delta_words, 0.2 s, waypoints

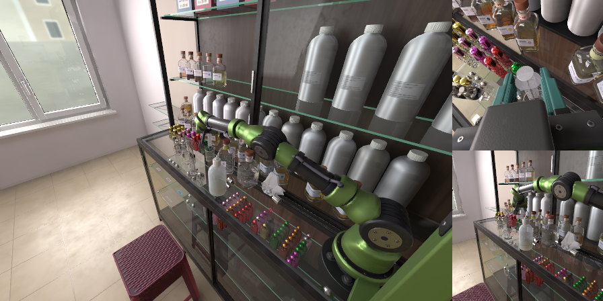R -85 406 846, 1 62 78, 100 1 -2, 37. Camera 570, 0 52 85, 100 0 0

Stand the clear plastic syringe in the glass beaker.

R down 28 near 5 tipaway 0 close 7
